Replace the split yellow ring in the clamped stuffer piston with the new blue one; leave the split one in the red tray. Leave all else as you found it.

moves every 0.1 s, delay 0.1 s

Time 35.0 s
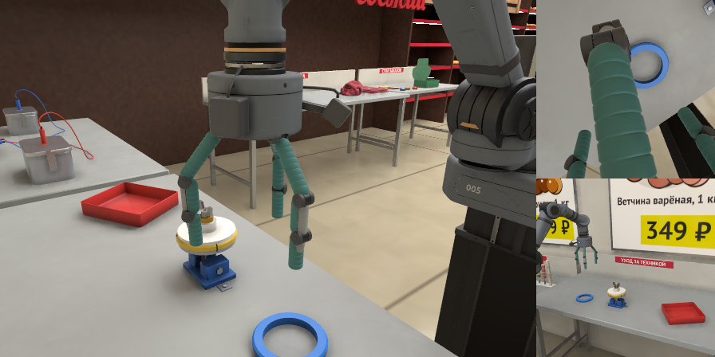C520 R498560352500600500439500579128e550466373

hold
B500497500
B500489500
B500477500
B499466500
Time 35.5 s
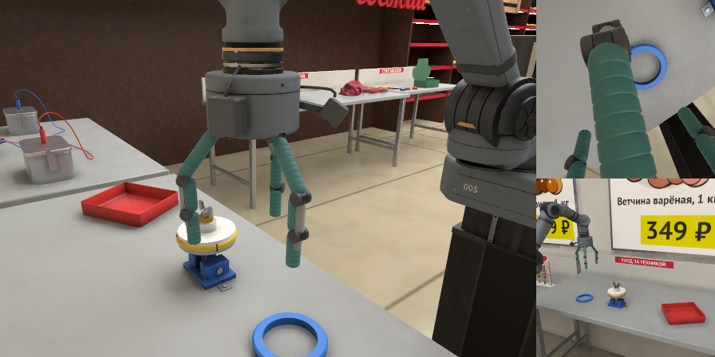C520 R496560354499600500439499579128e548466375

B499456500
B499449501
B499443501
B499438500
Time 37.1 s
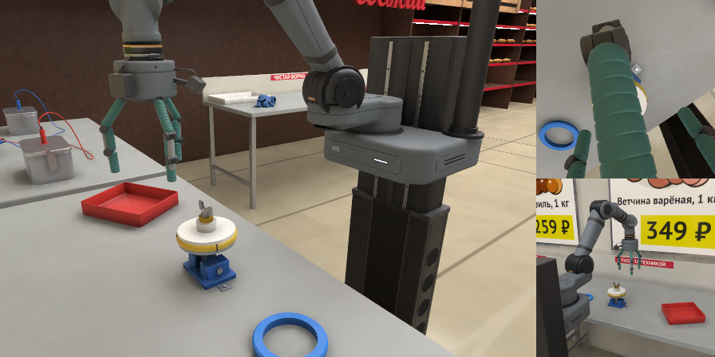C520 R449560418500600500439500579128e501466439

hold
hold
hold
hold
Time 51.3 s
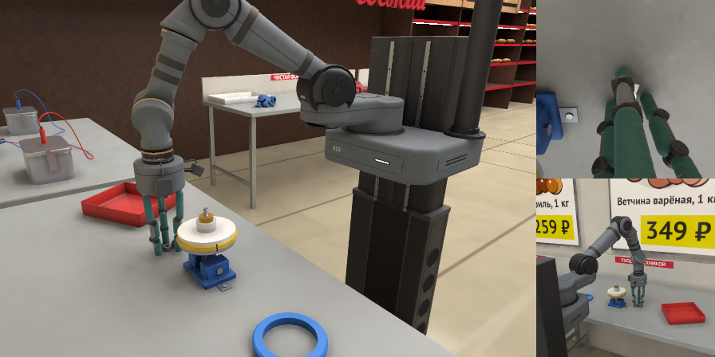C520 R445610437500600500401500514037e475486444

hold
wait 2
R500489500
R500476500500500500510
R501462500
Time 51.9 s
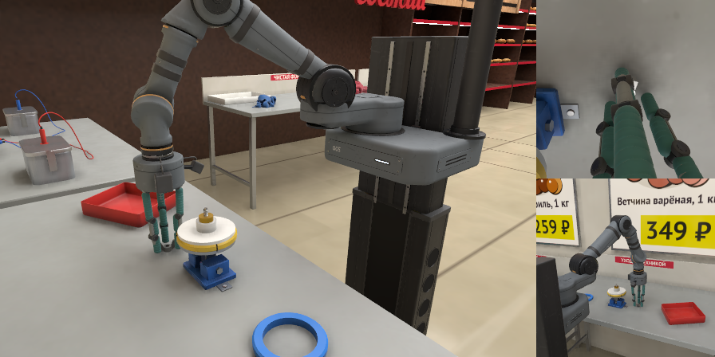C520 R445607436500600500401500514036e476485444

R502453499
R504449497
R509449493
R517454486
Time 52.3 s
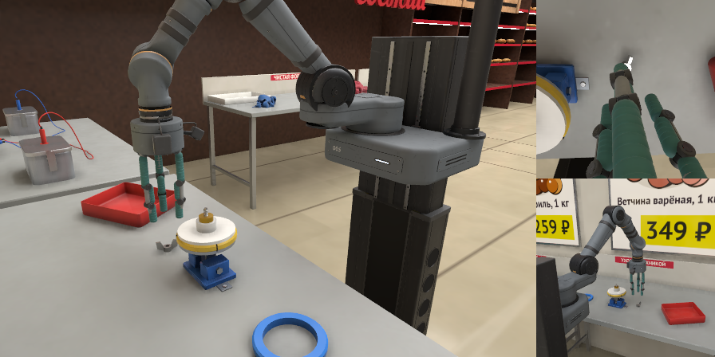C520 R447586436500600500401500514046e486473447

R526461478
R534472472
R539484469
R539496469
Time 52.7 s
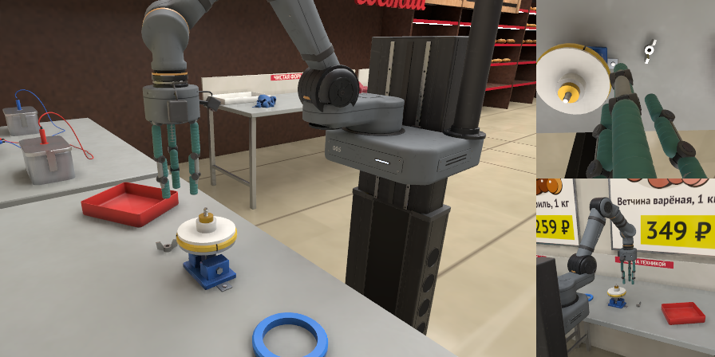C520 R459571426499600500401499514046e502463445

R534505472
R523514481
R512521491
R504520497
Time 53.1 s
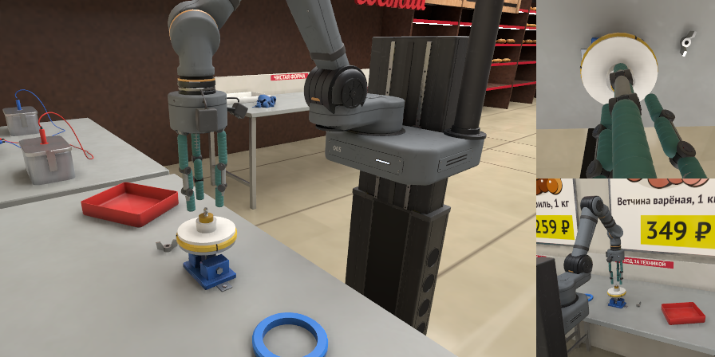C520 R471574415500600500401500514046e510462438

R500515499
R500508500
hold
hold
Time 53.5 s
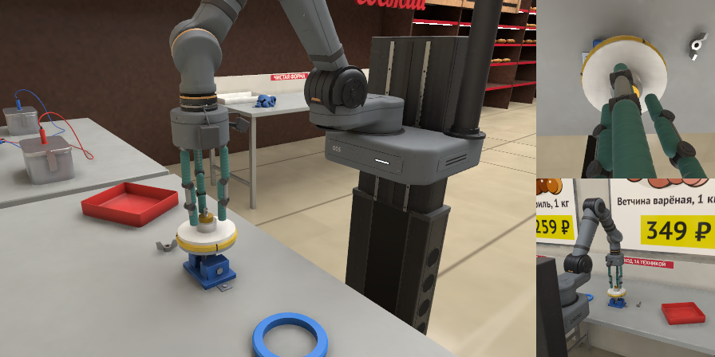C520 R472580415500600500401500514046e507464436

R500500501500500500477
hold
hold
hold
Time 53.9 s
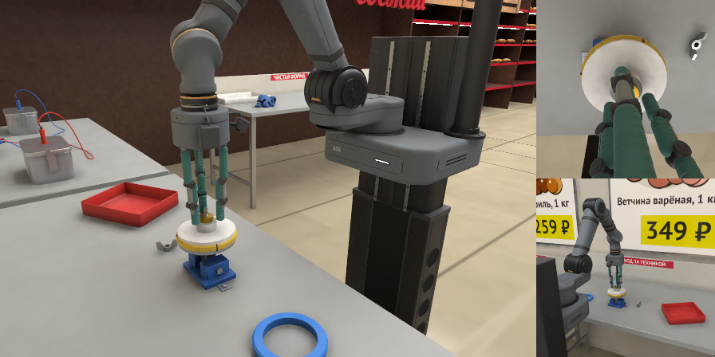C520 R472580415500600500401500514035e507464436

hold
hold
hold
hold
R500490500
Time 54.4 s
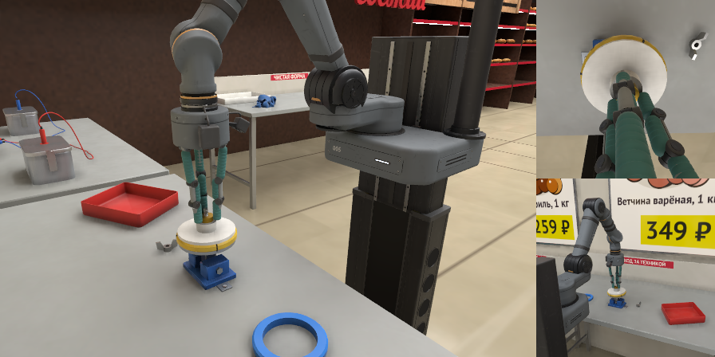C520 R472580415500600500401500514026e507464436

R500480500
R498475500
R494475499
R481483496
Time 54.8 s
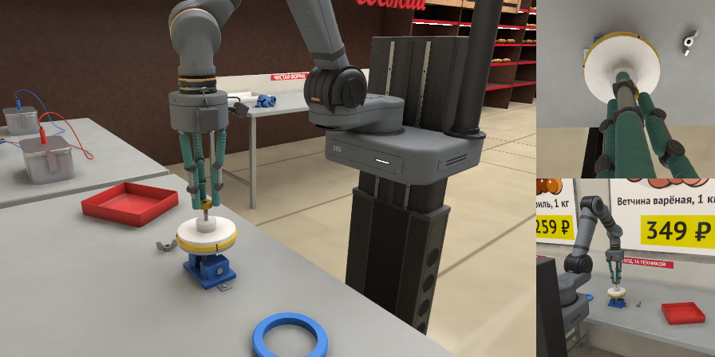C520 R471571415500600500401500514027e511461438

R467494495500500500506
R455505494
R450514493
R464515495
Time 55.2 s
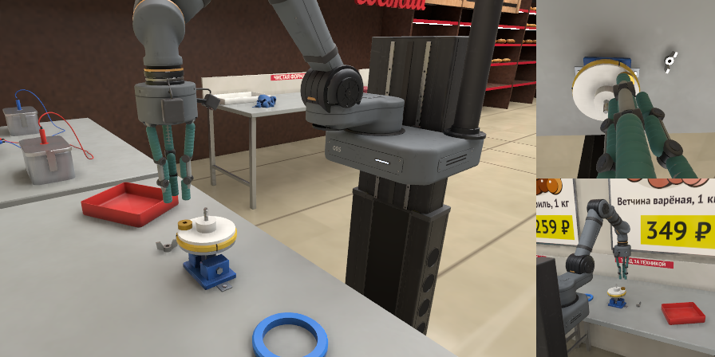C520 R456570413501600501401501514023e503465437

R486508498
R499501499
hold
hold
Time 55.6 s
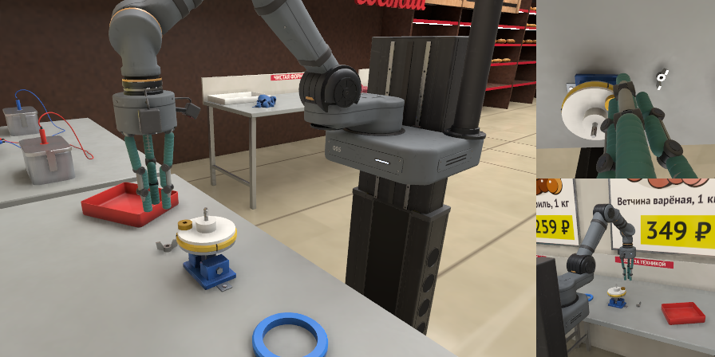C520 R449573412500600500401500514023e495471436

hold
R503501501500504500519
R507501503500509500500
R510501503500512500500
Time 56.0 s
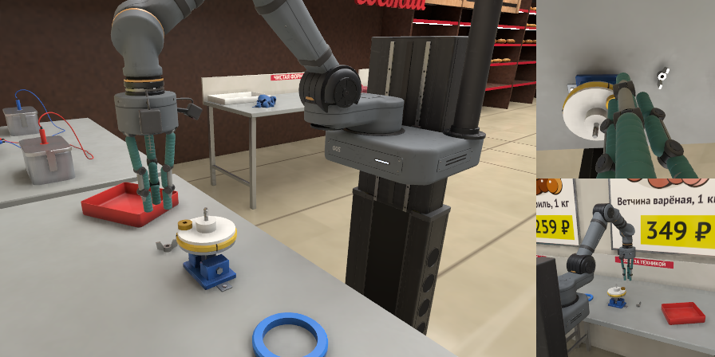C520 R450573412500600500402500518027e495470436

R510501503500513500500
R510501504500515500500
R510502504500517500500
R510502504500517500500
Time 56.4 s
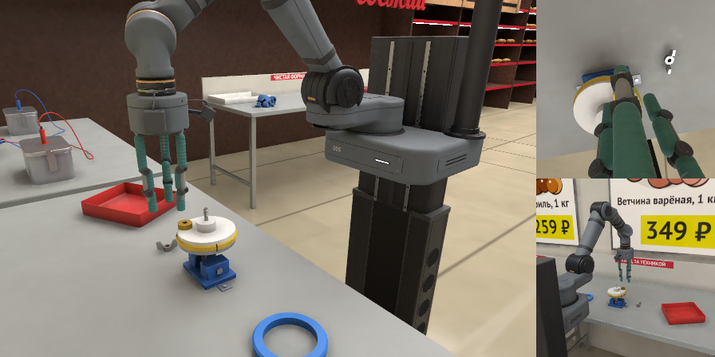C520 R455574414500600500408500539042e499468436

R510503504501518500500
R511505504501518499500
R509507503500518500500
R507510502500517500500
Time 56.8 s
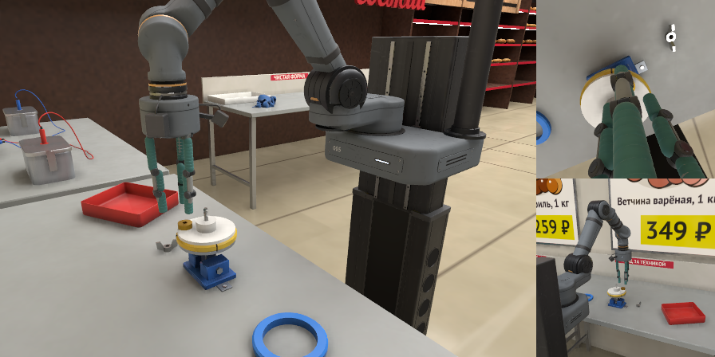C520 R459575416500600500422500563042e502467436

R504512502500516500500
R502512501500516500500
R500510500500514500500
R500509500500512500500
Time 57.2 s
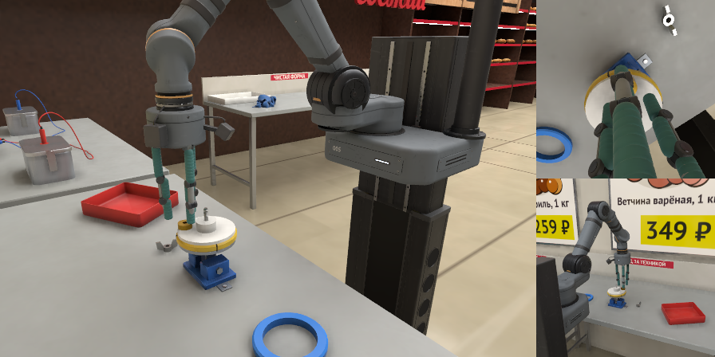C520 R461580416500600500440500580042e501467435

R500508500500510500500
R500507500
R500506500
R500504500500500500500
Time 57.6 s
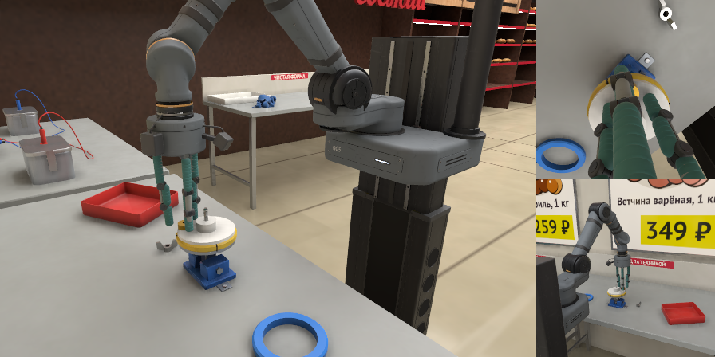C520 R461584416500600500450500586042e500469434

hold
hold
R500499500500500500481
hold
hold
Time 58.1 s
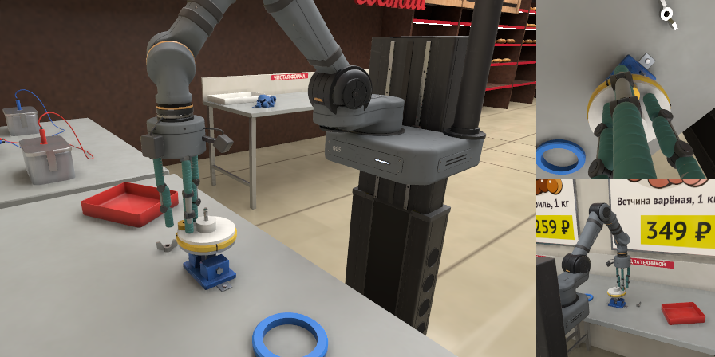C520 R461584416500600500450500587042e499469433

hold
hold
hold
hold
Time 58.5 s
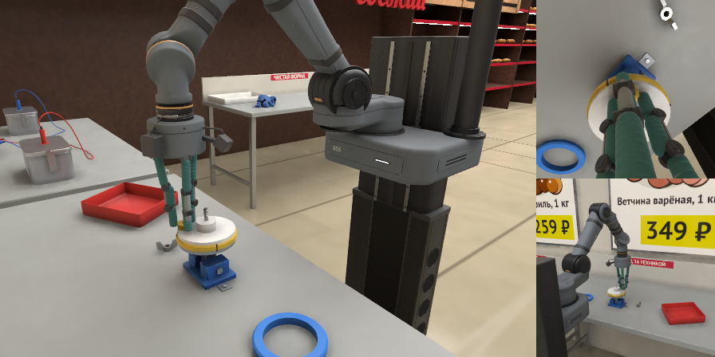C520 R461584416500600500450500587026e499469433

hold
R498494500
R495488499
R486489496
R477495494500499500500
R468501491500495500500
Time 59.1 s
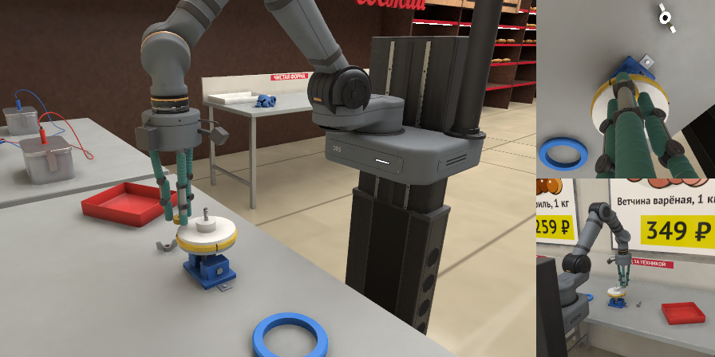C520 R458581415500600500450500587026e499469434

R463506491500491500500
R467514491500487500500
R474524493499485501500
R484534496499484501500
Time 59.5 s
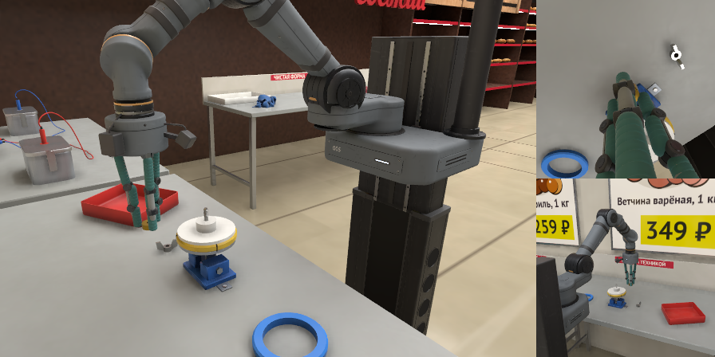C520 R443583412501600501439500580026e488478432

R492541498499483501500
R498541499499484501500
R500537500500486501500
R500527500500490501500
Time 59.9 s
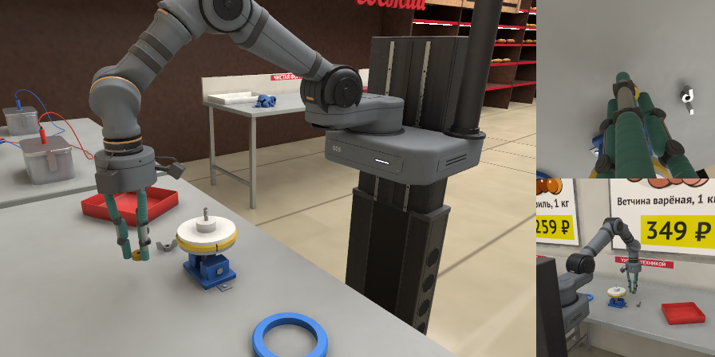C520 R439600410501600500422501562026e480489430

R500517500499494501500
R500510500499497500500
R500507500500499500516
hold
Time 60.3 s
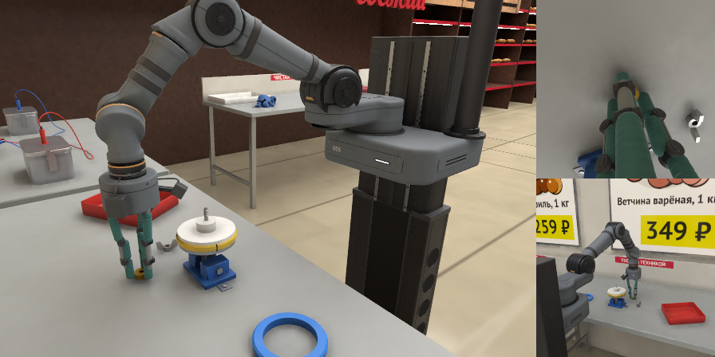C520 R439609411500600500415500553026e477494429

R501501500
hold
hold
hold
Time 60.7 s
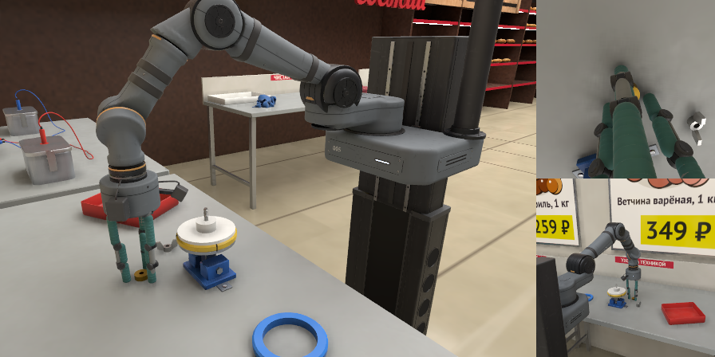C520 R439610411500600500415500553042e477495428

hold
hold
R500490500
R500479500500500500512
R500466500
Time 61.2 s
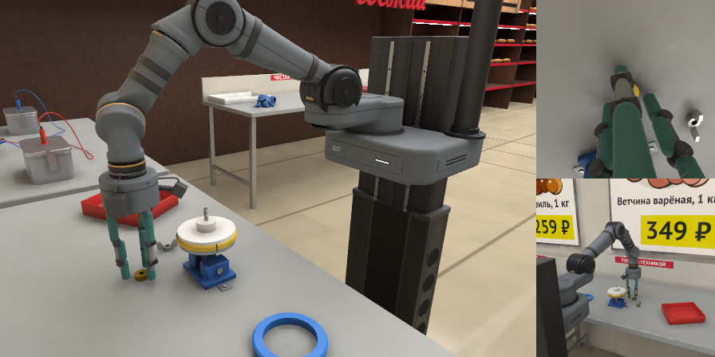C520 R439607410500600500415500553042e478494429

R501457500
R503452500
R507452501
R515454502
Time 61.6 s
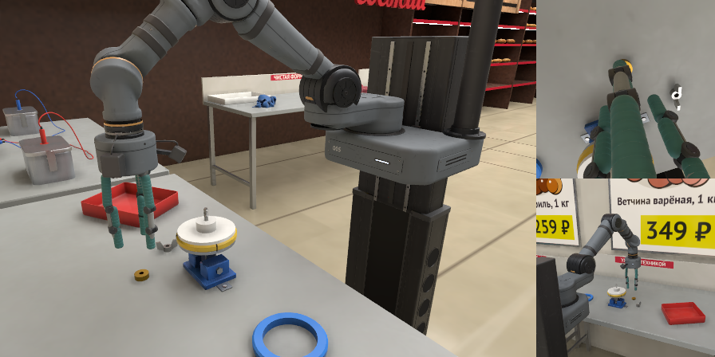C520 R440588411500600500415500553054e483483431

R525459504
R536469505
R543479506
R547489506
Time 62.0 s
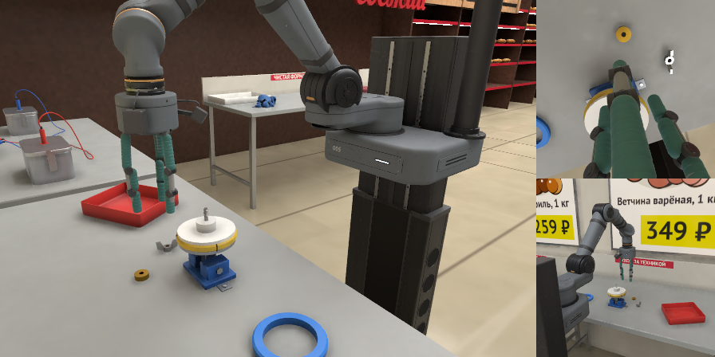C520 R452572412499600500415500553054e496470436

R546499506
R537512506
R525522504
R512525502
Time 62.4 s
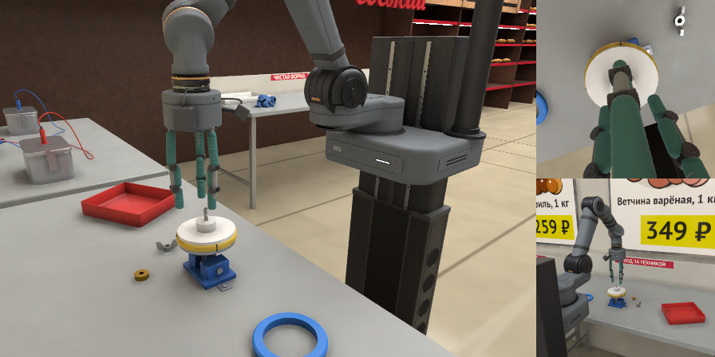C520 R469574415499600500415499553054e509462438

R504524500
R501520500
R500515500
R500508500
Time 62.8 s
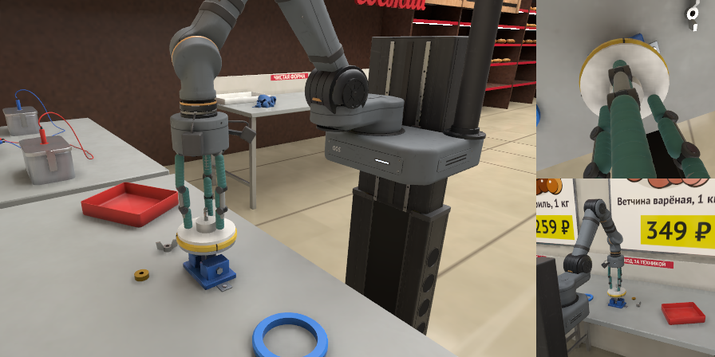C520 R471583415500600500415500553054e506465434

hold
hold
R501499500500500500481
hold
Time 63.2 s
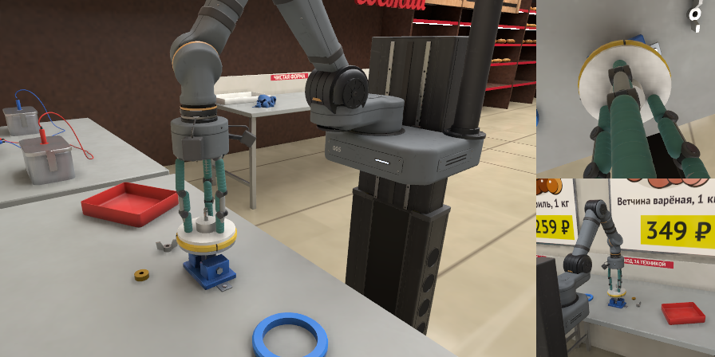C520 R471585415500600500415500553054e505466434

R500500500
hold
hold
hold
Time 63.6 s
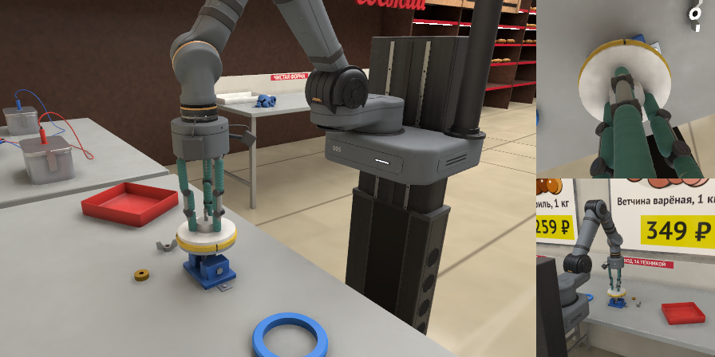C520 R471584415500600500415500553038e505466434

hold
R500500500500500500497
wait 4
R500491500
R500481500
R500474500
R500472500
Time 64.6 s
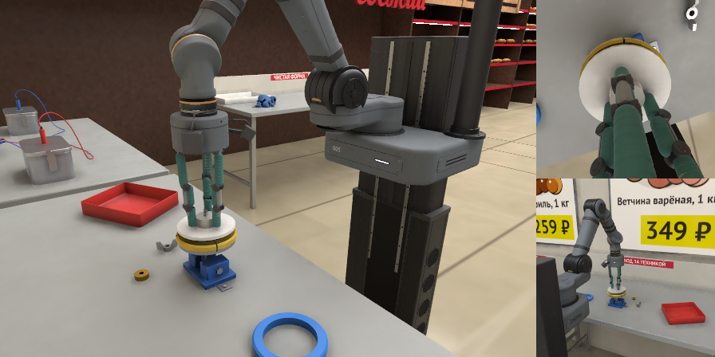C520 R471581415500600500415500553037e507464435

R499472499
R498473496
R495480487
R492488477
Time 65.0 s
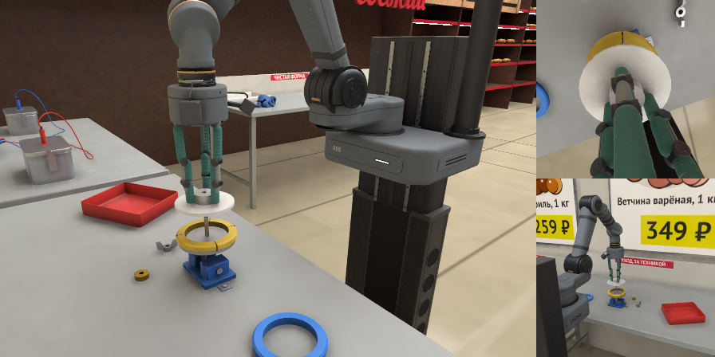C520 R471568414500600500415500553037e513460439

R487496464
R484503455
R483512453
R484519456
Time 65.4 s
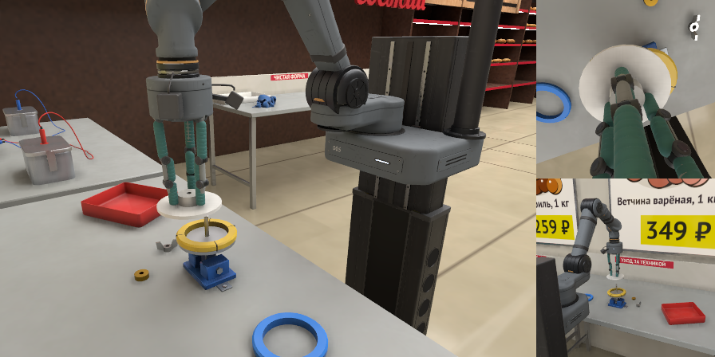C520 R465566397501600501415500553037e506468427

R486529463
R489539470
R492546480
R495549489
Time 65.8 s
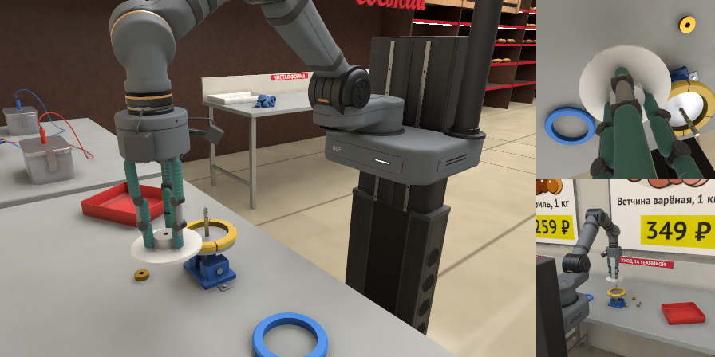C520 R460578383501600501415500553037e499478417

R497549496
R499546499
R500535500
R501524501
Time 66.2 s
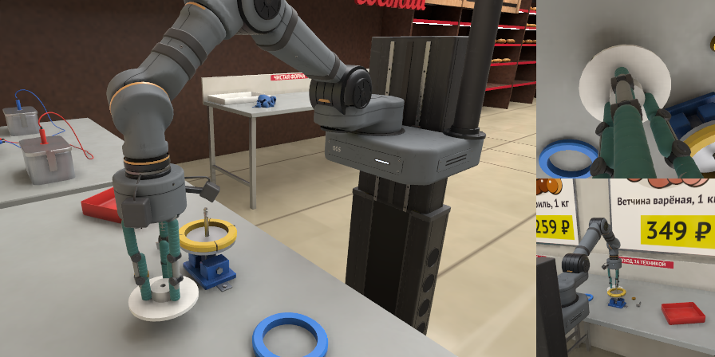C520 R458599380501600501415500553037e493490410

R500514501
R500509501499500500514
hold
hold
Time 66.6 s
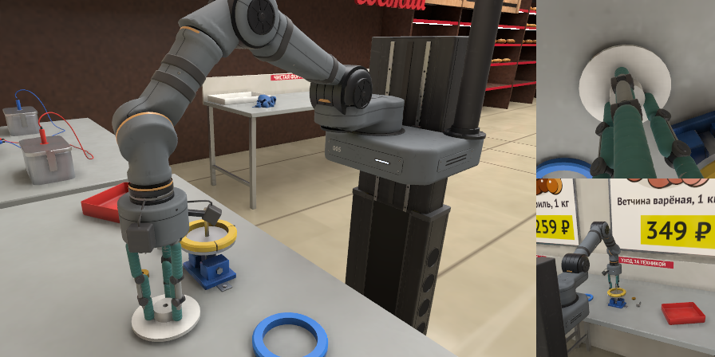C520 R459607380500600500415501553041e492494409

R500500500
hold
hold
R500490500
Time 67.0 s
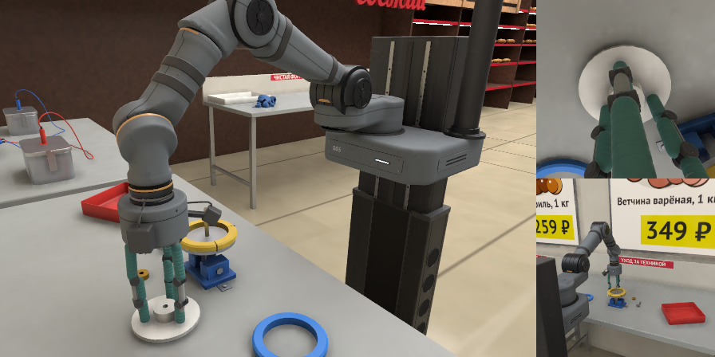C520 R458607380500600500415501553052e491494409

R501478500500500500540
R501465500500499500540
R501456501501498500540
R501450504501498500540
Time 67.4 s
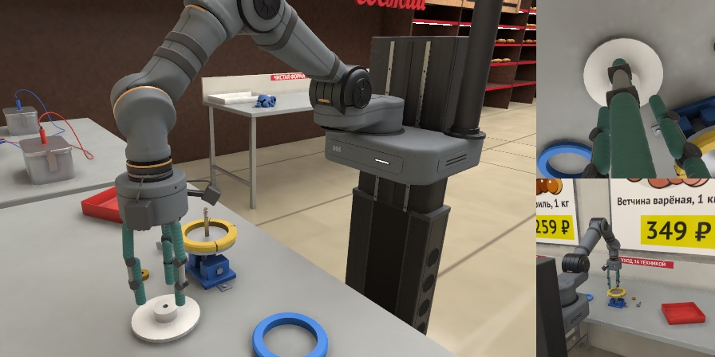C520 R459596380500600499415500552061e494488411

R503451508500498500540
R507456519500497500540
R510463529501497499540
R513474539501497499536e519473526
